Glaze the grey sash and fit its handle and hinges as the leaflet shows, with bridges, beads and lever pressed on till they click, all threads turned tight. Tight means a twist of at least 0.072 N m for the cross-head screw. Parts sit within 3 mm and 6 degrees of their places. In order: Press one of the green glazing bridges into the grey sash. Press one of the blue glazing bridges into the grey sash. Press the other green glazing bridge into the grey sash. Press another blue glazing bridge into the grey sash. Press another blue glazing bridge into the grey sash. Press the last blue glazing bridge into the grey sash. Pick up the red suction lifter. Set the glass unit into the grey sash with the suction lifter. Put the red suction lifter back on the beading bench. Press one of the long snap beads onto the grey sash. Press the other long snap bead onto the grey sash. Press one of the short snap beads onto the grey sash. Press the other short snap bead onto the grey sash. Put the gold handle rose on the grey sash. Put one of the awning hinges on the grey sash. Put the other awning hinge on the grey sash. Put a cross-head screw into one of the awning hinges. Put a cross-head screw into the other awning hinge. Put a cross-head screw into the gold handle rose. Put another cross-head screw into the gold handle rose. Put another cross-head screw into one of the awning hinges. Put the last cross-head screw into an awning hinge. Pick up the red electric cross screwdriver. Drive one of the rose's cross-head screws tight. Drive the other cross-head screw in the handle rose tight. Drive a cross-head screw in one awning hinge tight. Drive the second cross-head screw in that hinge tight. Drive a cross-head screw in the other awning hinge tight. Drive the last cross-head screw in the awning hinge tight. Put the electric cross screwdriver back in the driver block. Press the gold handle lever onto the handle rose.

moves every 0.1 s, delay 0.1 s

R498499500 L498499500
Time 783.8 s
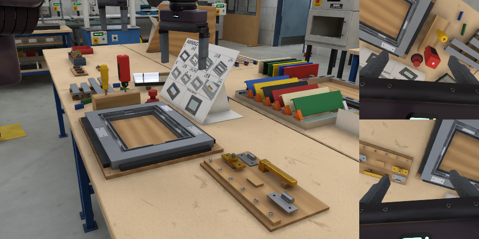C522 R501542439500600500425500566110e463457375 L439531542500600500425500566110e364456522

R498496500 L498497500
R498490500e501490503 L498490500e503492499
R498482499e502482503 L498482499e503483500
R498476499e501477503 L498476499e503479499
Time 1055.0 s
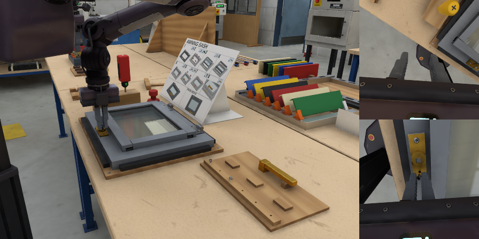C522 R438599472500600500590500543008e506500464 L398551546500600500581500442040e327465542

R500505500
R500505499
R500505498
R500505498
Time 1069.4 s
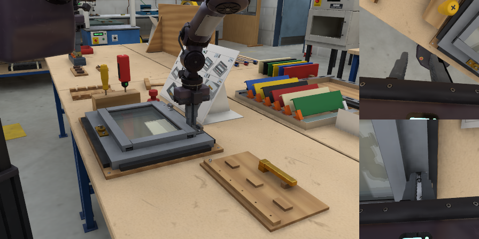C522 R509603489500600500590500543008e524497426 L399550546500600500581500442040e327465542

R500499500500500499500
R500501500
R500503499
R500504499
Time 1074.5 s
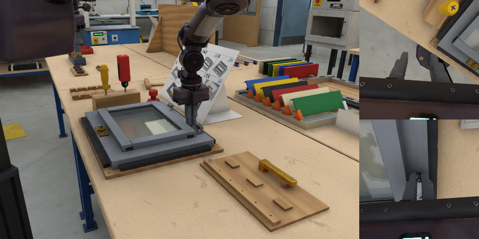C522 R509603489501600501590499543008e524498426 L399550546500600500581500442040e327465542

R499501499
R499502499
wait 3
R499503499
R499503498
hold
R498502499
R499502500
hold
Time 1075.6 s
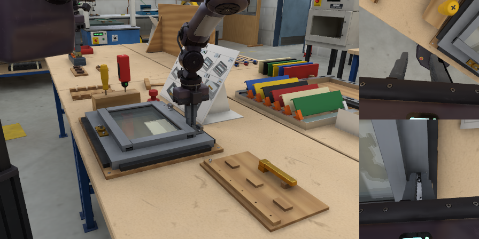C522 R509603489501600501590499543008e524498426 L399550546500600500581500442040e327465542

R500503500
R500502499
R501502499
hold
R501502498
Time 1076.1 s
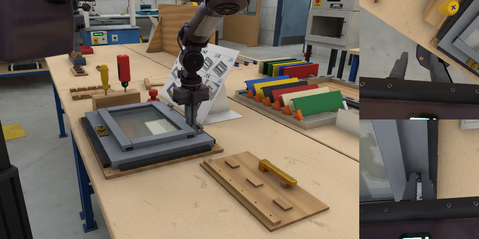C522 R509603489501600501590499544008e524498426 L398550546500600500581500442040e327465542

hold
R501503497
R500503496
R499502497
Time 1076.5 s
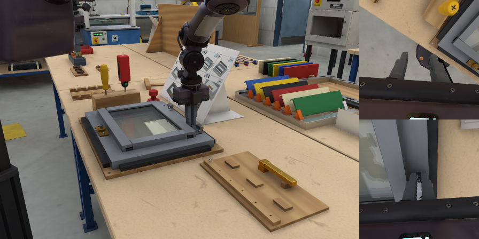C522 R509603489501600501590499544008e524498425 L398550546500600500581500442040e327465542

R499503497
R498503497
R497503497
R497503498
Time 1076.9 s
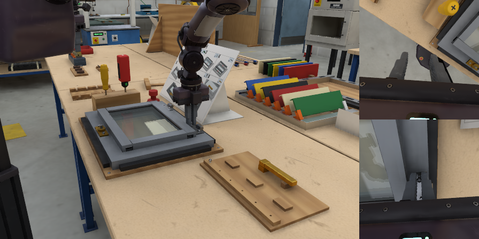C522 R509603489501600501590498543008e524498425 L399550546500600500581500442040e327465542

R497503499
R497503500
R497502501
hold
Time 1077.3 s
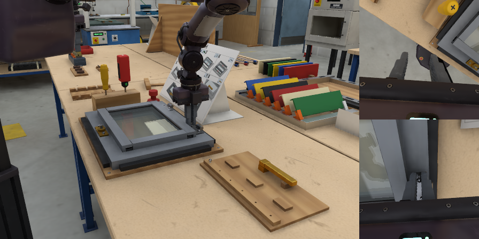C522 R509603489502600501590498543008e524498426 L399550546500600500581500442040e327465542

R498502502
R499502503
hold
R500502503
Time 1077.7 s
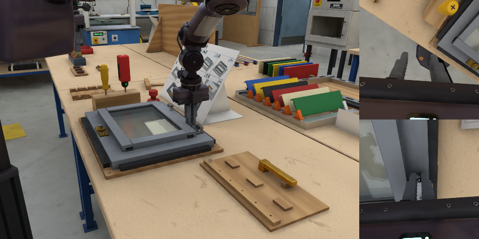C522 R509603489501600500590499543008e524498427 L399550546500600500581500442040e327465542

R501502503
R502502502
R502502500
R502502498
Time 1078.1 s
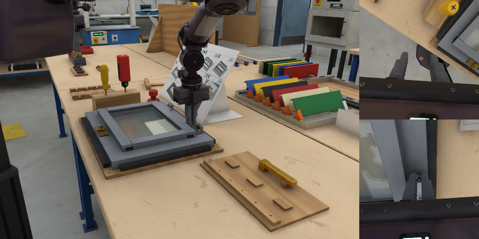C522 R509603490501600500590499544008e524498427 L398550546500600500581500442040e327465542

R502502496
R502502495
R501502494
R500503493
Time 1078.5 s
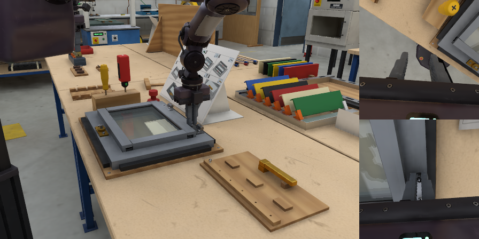C522 R509603489501600501590499544008e524498425 L398551546500600500581500442040e327465542

R499503494
R498502495
R499500499
R499501500
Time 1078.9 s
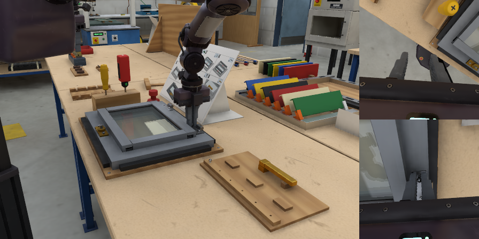C522 R509604488501600501590499543008e524498424 L399550546500600500581500442040e327465542

R499502500
R500502499
R500503499
R500503499
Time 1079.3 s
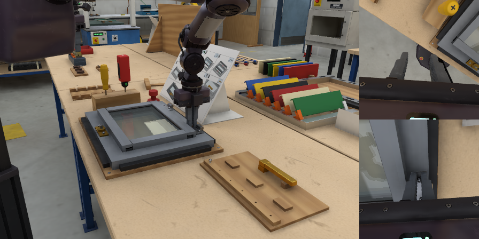C522 R509604488501600501590499543008e524498425 L399550546500600500581500442040e327465542

R500504499
R499504499500500501500
R499503499
hold
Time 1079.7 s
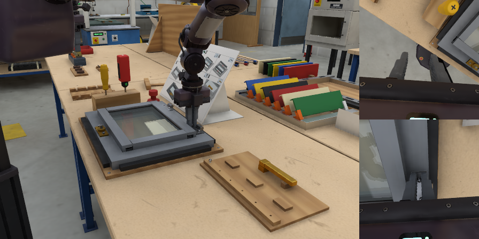C522 R509604488500600500590500543008e524498425 L399550546500600500581500442040e327465542

R499503498
R499502498500500501500
R500499499500500500500
hold
hold
